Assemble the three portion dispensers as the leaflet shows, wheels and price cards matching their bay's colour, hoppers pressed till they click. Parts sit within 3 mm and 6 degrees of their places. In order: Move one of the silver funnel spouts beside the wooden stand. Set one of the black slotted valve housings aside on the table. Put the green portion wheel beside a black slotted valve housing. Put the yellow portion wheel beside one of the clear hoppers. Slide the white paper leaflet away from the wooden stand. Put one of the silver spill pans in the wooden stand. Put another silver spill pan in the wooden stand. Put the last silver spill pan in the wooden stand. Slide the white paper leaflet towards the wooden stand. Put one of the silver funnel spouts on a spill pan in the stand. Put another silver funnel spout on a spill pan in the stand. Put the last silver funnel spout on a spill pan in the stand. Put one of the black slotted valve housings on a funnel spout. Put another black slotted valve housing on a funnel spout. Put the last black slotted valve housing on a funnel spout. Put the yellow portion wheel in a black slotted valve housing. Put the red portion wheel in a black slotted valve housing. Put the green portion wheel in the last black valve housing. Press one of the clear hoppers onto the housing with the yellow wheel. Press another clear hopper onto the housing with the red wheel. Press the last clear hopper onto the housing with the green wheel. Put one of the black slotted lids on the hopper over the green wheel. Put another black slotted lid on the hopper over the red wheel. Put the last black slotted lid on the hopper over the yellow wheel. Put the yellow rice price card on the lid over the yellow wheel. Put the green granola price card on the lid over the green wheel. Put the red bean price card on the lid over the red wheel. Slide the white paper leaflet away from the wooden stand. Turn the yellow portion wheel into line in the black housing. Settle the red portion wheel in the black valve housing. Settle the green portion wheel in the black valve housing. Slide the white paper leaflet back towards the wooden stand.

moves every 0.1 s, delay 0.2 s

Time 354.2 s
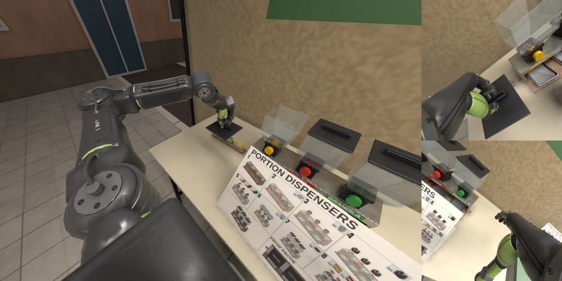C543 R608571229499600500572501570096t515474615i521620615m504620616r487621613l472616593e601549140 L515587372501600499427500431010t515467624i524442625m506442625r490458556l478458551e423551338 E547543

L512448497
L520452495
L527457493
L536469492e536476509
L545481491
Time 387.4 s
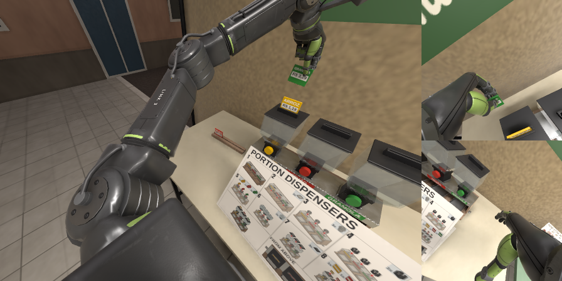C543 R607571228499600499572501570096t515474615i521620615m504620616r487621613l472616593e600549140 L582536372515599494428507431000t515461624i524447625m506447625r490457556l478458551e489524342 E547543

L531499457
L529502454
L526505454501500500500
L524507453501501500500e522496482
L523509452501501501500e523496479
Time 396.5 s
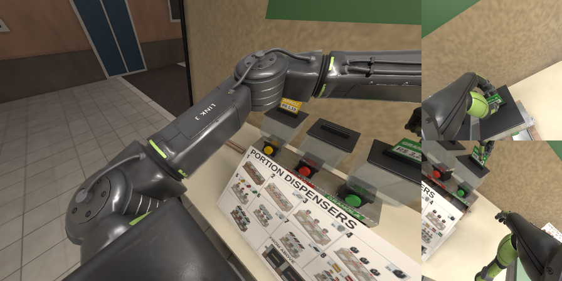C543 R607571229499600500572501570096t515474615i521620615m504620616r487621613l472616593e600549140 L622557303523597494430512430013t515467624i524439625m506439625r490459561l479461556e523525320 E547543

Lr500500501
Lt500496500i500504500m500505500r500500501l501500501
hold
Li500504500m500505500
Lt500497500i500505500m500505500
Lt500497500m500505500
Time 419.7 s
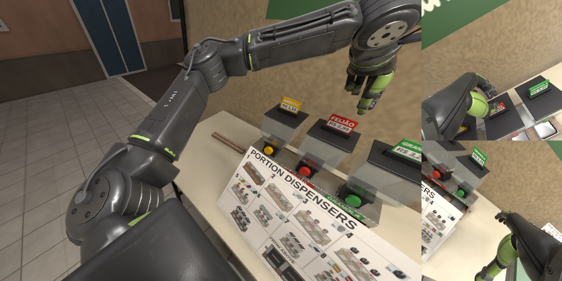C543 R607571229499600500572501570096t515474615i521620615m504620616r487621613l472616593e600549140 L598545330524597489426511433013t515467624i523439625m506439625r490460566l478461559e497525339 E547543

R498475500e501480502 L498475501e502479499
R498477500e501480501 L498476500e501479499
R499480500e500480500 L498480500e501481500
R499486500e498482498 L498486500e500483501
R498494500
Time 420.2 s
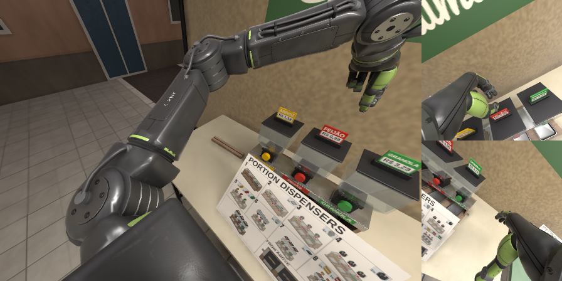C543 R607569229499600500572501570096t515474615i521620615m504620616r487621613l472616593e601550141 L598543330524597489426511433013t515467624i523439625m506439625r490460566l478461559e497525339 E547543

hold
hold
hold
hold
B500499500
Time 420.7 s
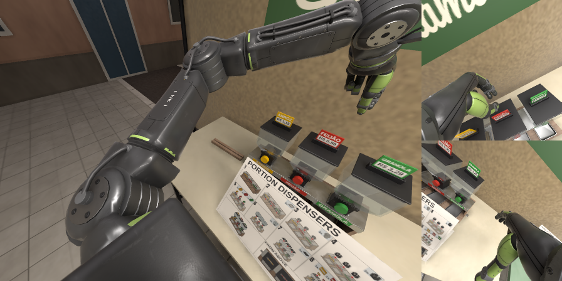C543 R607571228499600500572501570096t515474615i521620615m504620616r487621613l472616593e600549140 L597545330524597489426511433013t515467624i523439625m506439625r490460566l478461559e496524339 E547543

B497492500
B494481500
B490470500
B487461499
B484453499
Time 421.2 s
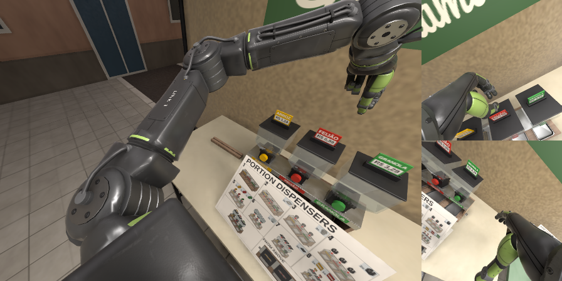C543 R607570228500600499572501570096t515474615i521620615m504620616r487621613l472616593e601549139 L598545330524596488427510433013t515467624i523439625m506439625r490460566l478461559e497524338 E547543

R501500496 B483449499
B482447499
B483449499
B485454500
B487461500
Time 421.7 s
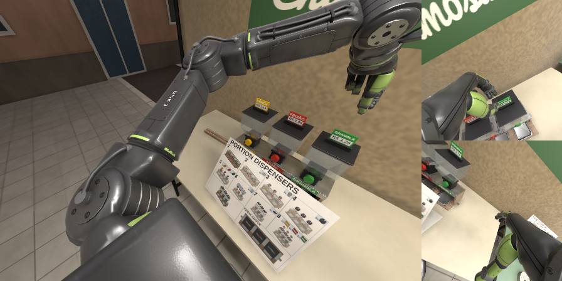C543 R607571228499600500572501570096t515474615i521620615m504620616r487621613l472616593e599549143 L597544330524597489426511433013t515467624i523439625m506439625r490460566l478461559e495524342 E547543

B489469500
B493480499
B497491500
hold
hold
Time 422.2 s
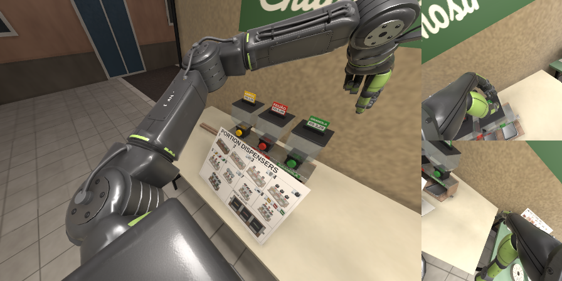C543 R607571230499600500572501570096t515474615i521620615m504620616r487621613l472616593e600548143 L597544331524597489426511433013t515467624i523439625m506439625r490460566l478461559e495525342 E547543

hold
hold
hold
hold
hold
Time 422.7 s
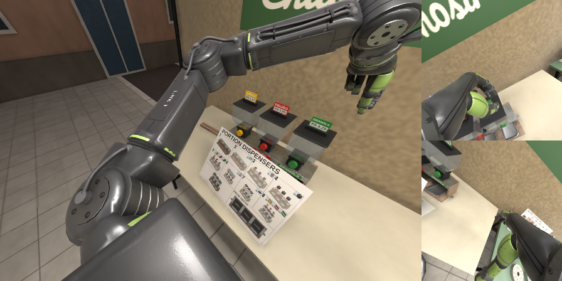C543 R607571228499600499572501570096t515474615i521620615m504620616r487621613l472616593e600549139 L598545330524596489426511433013t515467624i523439625m506439625r490460566l478461559e496524339 E547543

hold
hold
L498499500 E499500
E485500
E458500
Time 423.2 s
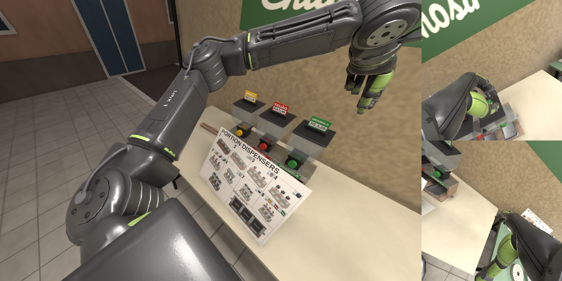C543 R607571228499600499572501570096t515474615i521620615m504620616r487621613l472616593e600549140 L597545330524596489426511433013t515467624i523439625m506439625r490460566l478461559e496524339 E547543

E423500
E393500
E373500
E369500
E380500
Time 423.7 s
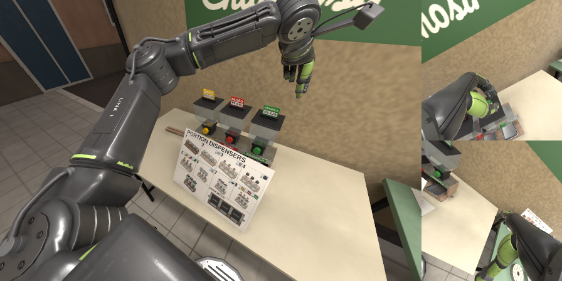C543 R601571264499600499544501590096t515474615i521620615m504620616r487621613l472616593e624549179 L558545357526597498453511412013t515467624i523439625m506439625r490460566l478461559e460524332 E527543

E405500
E441500
hold
hold
hold
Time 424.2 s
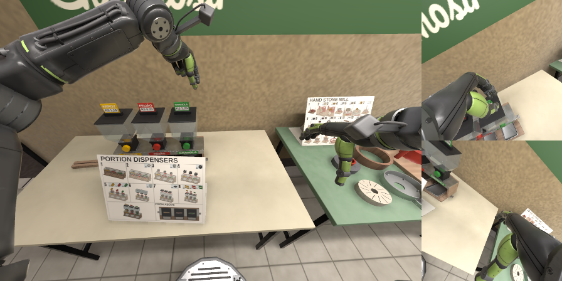C543 R569571311500600499492501600096t515474615i521620615m504620616r487621613l472616593e633549250 L484545368524597512505511401013t515467624i523439625m506439625r490460566l478461559e413524296 E496543

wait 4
Rt500501501i501498502m501500501r500499500
Rt501505504i502494505m501497503r500480505l500495504
Rt502509506i502490507m502492506r501441496l502464514
Rt501512506i502489507m502488507r502426471l505432498
Rt501509505i501491505m502489506r502444454l506432467
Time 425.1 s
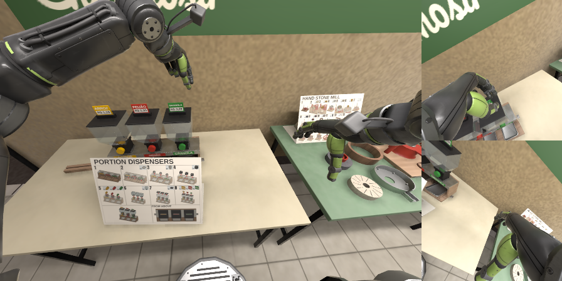C543 R567571313500600499490501599096t516476617i522616618m504619618r487608616l472612597e632549252 L481545368523597512507511401013t515467624i523439625m506439625r490460566l478461559e411524294 E495543

Rr502477462l505461453
Rt499502501l502490471
Rl500500489
Rr500500498l500501497
Rr500500498l500501497 Lt500504501i500495502m500503498
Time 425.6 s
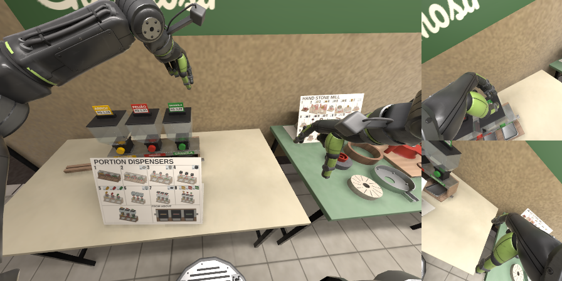C543 R567571313500600499490501599096t516487623i524606624m507606625r490540571l479538563e632549252 L481545368523597512507511401013t515467624i523439625m506439625r490460566l478461559e411524294 E495543

Rr500500498 Lt500516503i499481504m499513487
Rr500500498 Lt500532501i496466501m499518469
Rr500500498 Lt501538498i493464496m500514460
Rr500500498 Lt500530496i494474495m501504468
Li495487497m501500482
Rr500500499 Li498496499m501500493
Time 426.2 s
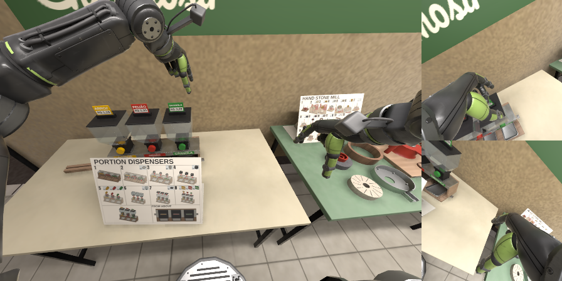C543 R567571313500600499490501599096t516487623i524606624m507606625r490540568l478539560e632549252 L481545368523597512507511401057t515502625i518402626m505458588r490460566l478461559e411524294 E495543

Lm500500495
Rt499509502i500496501m500495500 Lt501492501i500504501
Rt499517502i500488501m500488500 L493501497501498499500t501483502i500511502
Rt500516501i500487501m500488500 L486503494502495497500t500484501i500512501
Rt500511500i500489500m500488500 L477506491504492495500t500487500i500513500
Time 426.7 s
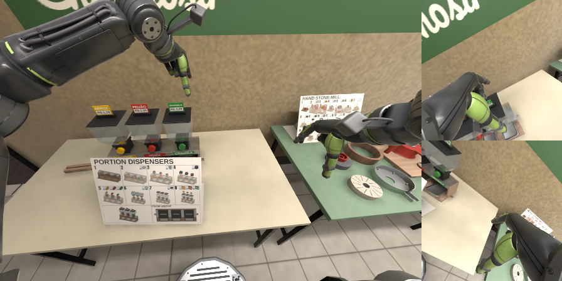C543 R567571313500600499490501599096t515489623i523605625m507605625r490540566l478539560e632549252 L481545368523597512507511401069t515511623i515396624m506457575r490460566l478461559e411524294 E495543

Rt500509500i500490500m500488500 L470509488506489493500t500489500i500511500
Rt500513500i500489500m500488500 L465511486506487492500t500493500i500512500
Rt500512500i500489500m500488500 L463511486506486492500t500493500i500506500
Rt500510500i500489500m500488500 L462512486506486492500i500505500e469513477
R499500499t500509500i500488500m500488500 L463512486507486492500i500504500e470513475
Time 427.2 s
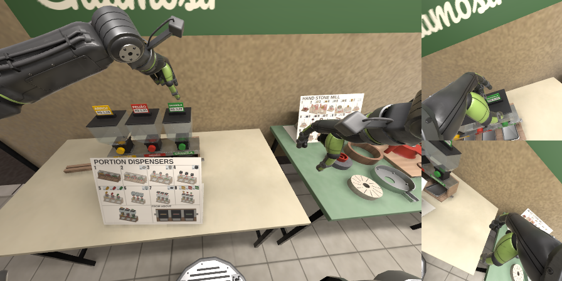C543 R567571313500600499490501599059t515511625i523585626m507585625r490540566l478539560e632549252 L469549364530592525525517405037t515489625i515416625m506457574r490460566l478461559e398529287 E495543

R494504501499501502500t500499500i500498500m500499500 L464512486507486492500t500501500i500502500e473515476
R486510505497502505500t501508498i500496499m500496499r500500498l501500499 L463513486506486492500t500494499i500508499m500500498r500500499l501500499e476516476
R476517510494503508500t500504500i500495500m500495500r500500499 L463513486506486492500t500498500i500503500m500499500r500500501l501500500e478516475
R468523514492504511500t500504500i500494500m500495500 L463513487506486491500t501490499i501510499m500500498r500500498l500500499e480516474
R463528516491505513500i500499500m500499500r500500501 L463513487507486491500t500502500i500497500m500500501r500500501l500500501e482514473
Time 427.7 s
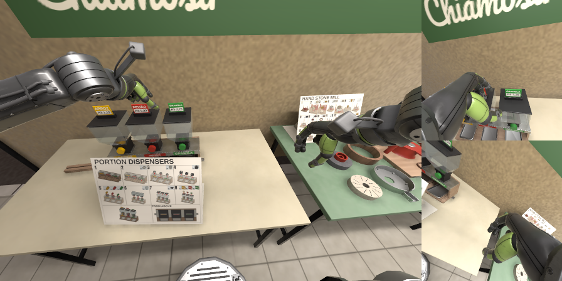C543 R564573314496600497491503600037t515521625i523573626m507574625r490540566l479539560e632548255 L449556357534583545553523418030t515485624i515423625m506457574r490460566l479461559e382538274 E495543

R462531515491506514500t501511498i500495499m500495499r500500499l500500499 L464513486507486492500e484516474
R460532516491506515500t500501500i500499500m500499500r500500501l500500501 L463512485506485492500e486514474
R460532516491506515500 L464512486506486492500
R460532516490506515500r500500501l500500501 L464512486507486492500
R460533515490505515500i500501500 L465513486507485492500
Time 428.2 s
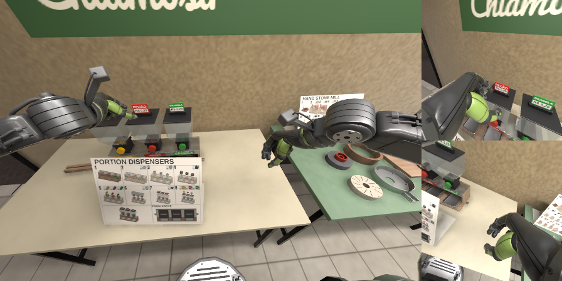C543 R543589322472594481498519598020t516531624i523566625m507566625r490540565l479539559e627546271 L429563351531570564576521439028t515483624i515423625m506457574r490460566l479461560e372546259 E495543

R460533515491506515500 L465513486507485492500
R460533514491506515500 L465513487506486492500
R461533507490506515500 L465512487506486491500
R461534497490506514500e481522521 L465512487507486491500
R463534488493505511500e481523518 L467512487507486492500
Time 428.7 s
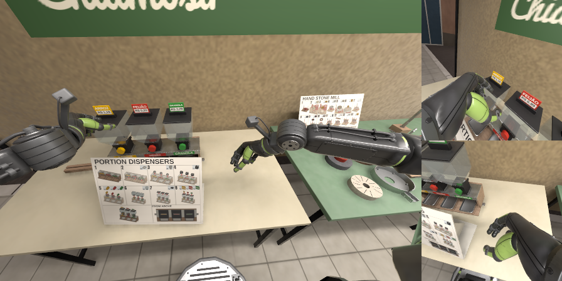C543 R520607329446578468500538593026t515526624i523567625m507567625r490540566l479539560e616552289 L409570344521557580593514465029t515484624i515423625m506457574r490460566l479461560e368552244 E495543

R465532483495504508500e481524516 L469511487506487493500
R472525485498502505500 L476508490505489495500
R479518488 L482506493503492496500
R487511492 L489503495502495497500
R493506495 L494501497501497498500
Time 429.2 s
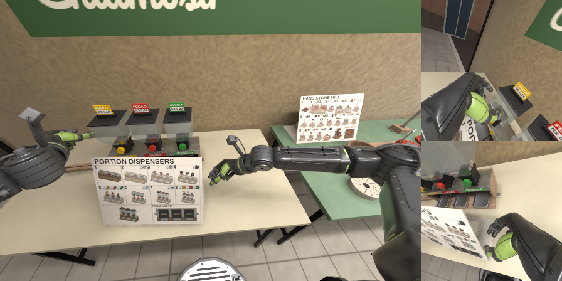C543 R500624324431562463498549587026t515526624i523567625m507567625r490540566l479539560e606564298 L391575339508544589599503490029t515484624i515423625m506457574r490460566l479461560e367554234 E495543

R497502498 L499500498
hold
hold
hold
hold
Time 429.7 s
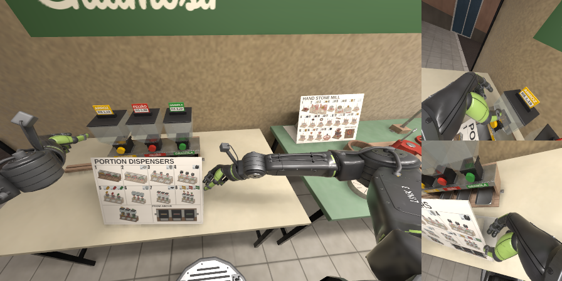C543 R496628322430562464498549587026t515526624i523567625m507567625r490540566l479539560e603568300 L387577338504543590600500495029t515484624i515423625m506457574r490460566l479461560e366554232 E495543

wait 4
R502499499 L503498499
hold
hold
R500500498
R497503497
R492507495
R489510494
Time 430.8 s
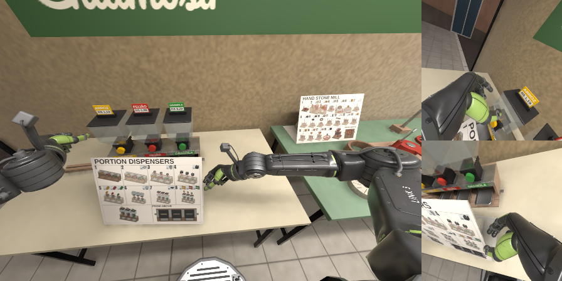C543 R496628322430562464498549587026t515526624i523567625m507567625r490540566l479539560e603568300 L387577338504543590600500495029t515484624i515423625m506457574r490460566l479461560e366554232 E495543

R487510493
R489509493
R491508494t500506500i500495500m500495500
R494506495 L502498499
R496503496i500495500m500495500
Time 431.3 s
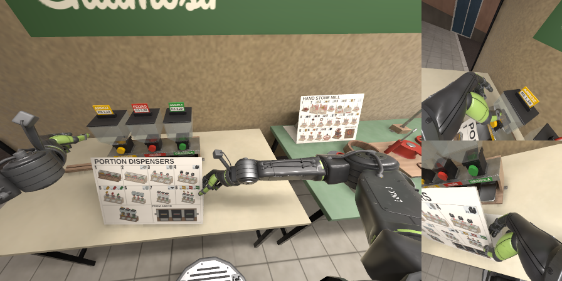C543 R490633319430562464498549587026t515526624i523567625m507567625r490540566l479539560e598574302 L387577338504543590600500495029t515484624i515423625m506457574r490460566l479461560e366554232 E495543

R499501498t500505500i500495500m500495500
Rt500504500i500495500m500495500
Rt500505500i500495500m500495500
Rt500505500i500494500m500495500
Rt500505500i500494500m500495500
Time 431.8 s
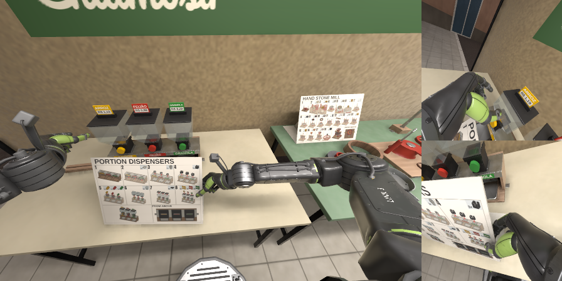C543 R488635317430562464498549587010t515534625i524560626m507560625r490540566l479539560e596576302 L388577338504543590600500495029t515484624i515423625m506457574r490460566l479461560e366554233 E495543

Rt500500499i500494500m500495500
Rt500502499i500499499m500499499
Rt501509497i499497498m499498498r500500499l500500499
Rt502518494i498494497m499495497r500500497l500500497
Rt502524491i498490496m499491496l501500497
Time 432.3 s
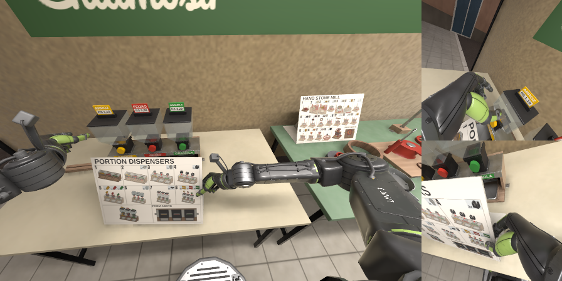C543 R488635317430562464498549587001t515537624i524553625m507553625r490540566l479539560e596576302 L388577338504543590600500495029t515484624i515423625m506457574r490460566l479461560e366554233 E495543

Rt502522491m499491496r500500497
Ri498489495m499491495r500500497l501501497
Rr500500497
R502500500r500500497
R504499500i496490496r500500497l500500498
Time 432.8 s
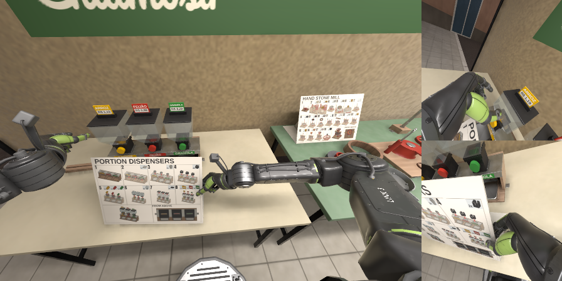C543 R488635317430562464498549587000t515540624i524552625m505553624r490540562l479539556e596576303 L388577338504543590600500495029t515484624i515423625m506457574r490460566l479461560e366554233 E495543

R508499500e504494499
R511499499r500501497l500500498
R514500500
R516500500
R520500500500499500500r500501499l500501499
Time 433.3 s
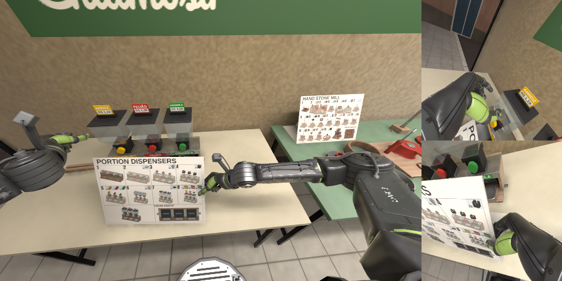C543 R490635318430562464498549587000t515540624i523553625m505553624r490540558l479540553e598575302 L388577338504543590600500495029t515484624i515423625m506457574r490460566l479461560e367554233 E495543

R522500500
R525499501
R528499502t502521491r499501499l500501499
R530499502
R531500501499499500500e519485485
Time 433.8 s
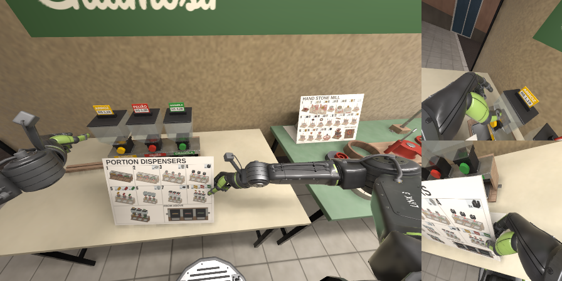C543 R501635318431562463497549587000t515540624i523553625m505553624r490541557l478541551e606571296 L388577338504543590600500495029t515484624i515423625m506457574r490460566l479461560e367554233 E495543

R534499502e518483484
R536499503500499500500
R537499502
R538499502
R539499502500499500500 L501499499
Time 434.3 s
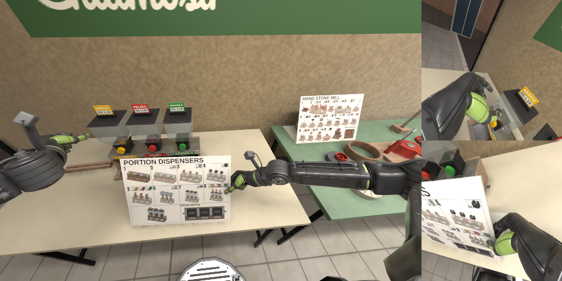C543 R520635320431562462496549587000t515540624i523552625m505553624r490542556l478542551e619563284 L388577338504543590600500495029t515484624i515423625m506457574r490460566l479461560e366554233 E495543

R540499502
R541499502t501520491m501490494r500501500
R541499502
R542499503500499500500
R541499503m498491495
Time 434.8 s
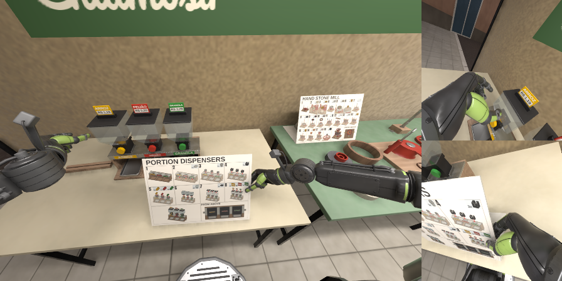C543 R539635322431562462496549587000t515540624i523553625m505553624r490542556l478542551e626560273 L387577338504543590600500495029t515484624i515423625m506457574r490460566l479461560e366554233 E495543

R540499502
R540499502
R539499502
R539499502500499499500
R538499502
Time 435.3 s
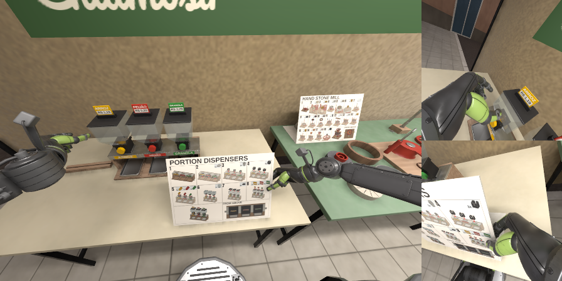C543 R562635324431561461495550587000t514540624i523552625m506553624r490543556l478542551e630559262 L387577338504543590600500495029t515484624i515423625m506457574r490460566l479461560e366554233 E495543

R535499502
R533499502
R531499502
R529498501501499500500
R527498501
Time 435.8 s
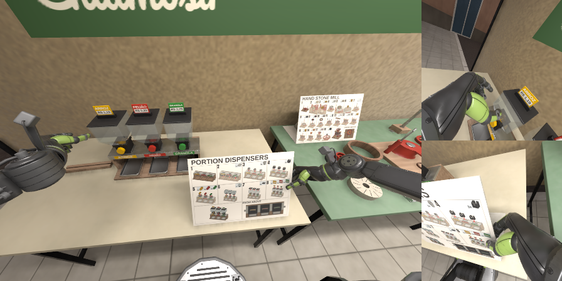C543 R582635326432562461495550587000t514540624i523552625m506553624r490543556l478542551e631558258 L387577338504543590600500495029t515484624i515423625m506457574r490460566l479461560e366554233 E495543

R524499501500500500500
R521499501
R519498501
R516498501
R513499500
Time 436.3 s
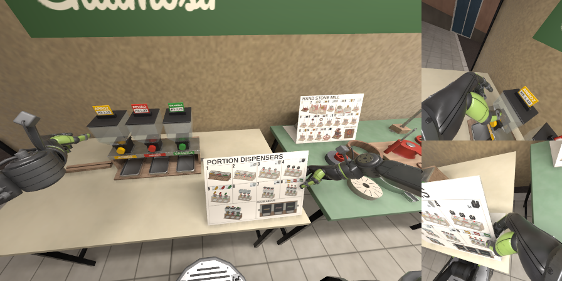C543 R596635327432562460494549587000t514540624i523552625m506553624r490543556l478542551e631558258 L387577338504543590600500495029t515484624i515423625m506457574r490460566l479461560e366554233 E495543

R510499499
R506499499
R504498499
Rt503520492m499490494
hold
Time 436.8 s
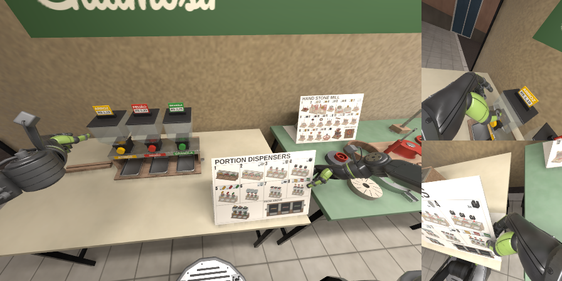C543 R603635327432562460494549587000t514540624i523552625m506553624r490543556l478542551e631559259 L387577338504543590600500495029t515484624i515423625m506457574r490460566l479461560e366554233 E495543

hold
R500499499
Rt502515495i499492497m501492496
Rt501505499i500497499m500497499
Rt500499500i500501500m500501500
Rt500497500i500503500m499503500
Rt500496500i499505500m499505500
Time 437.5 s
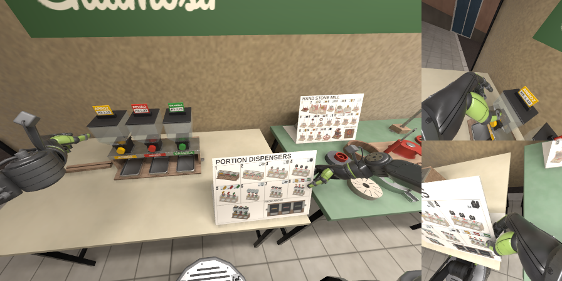C543 R603635327432562460494549587000t514539624i523553625m505553624r490543556l478542551e631559259 L387577338504543590600500495029t515484624i515423625m506457574r490460566l479461560e366554233 E495543

Rt500493500i500510500m500509501r500500503l500498504
Rt501494500i500507500m501506501r500499504l500499503
Rt501497500r500498507l501498506
Ri501501500m501501500r500499504l501500503
Rr500501503l500500503
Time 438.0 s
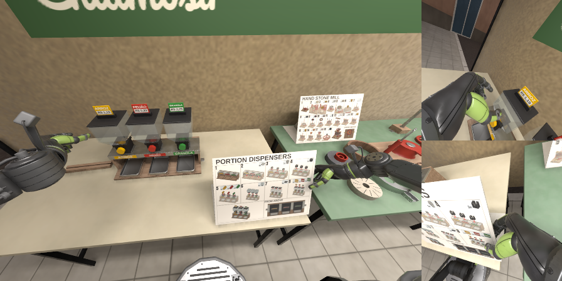C543 R603635327432562460494549587016t515531624i523562625m506562625r490541560l478540554e631559259 L387577338504543590600500495029t515484624i515423625m506457574r490460566l479461560e366554233 E495543

Rr500500502l500500502
Rr500500502
hold
Rr500499501l501500501
Rr500499501
R499498499
Rr500500501l500499501
R499499499r500500501
R499499499
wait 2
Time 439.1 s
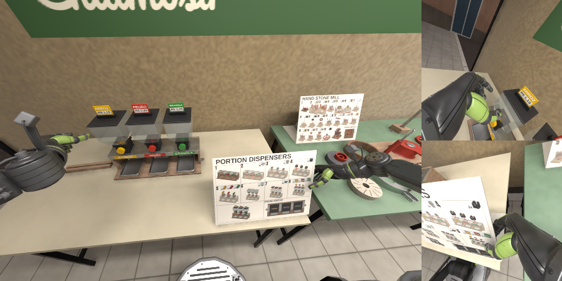C543 R603635327432562460494549587016t515531624i524562625m506562625r490540566l479539560e631559259 L387577338504543590600500495029t515484624i515423625m506457574r490460566l479461560e366554233 E495543

R506493503 L500507501
R513485507 L500516504
R517474509 L501526508
R516466509 L501533510
R510464505502499497500 L501532509501500500500
R502465500505498494500 L500527507e504518511
